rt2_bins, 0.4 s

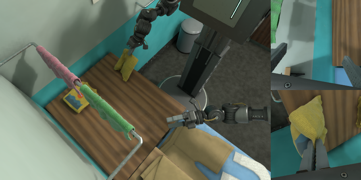R 332 -346 926, 42 -17 -89, 90 1 43, 4. L 554 146 1004, 76 -61 -21, -17 12 -98, 110. Base. Camera 854 218 1882, -32 -33 -89, -68 73 -2

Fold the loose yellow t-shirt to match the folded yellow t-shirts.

0 102 126 116 129 136 129 255 128 128 128 128 128 128 0 128 128 128
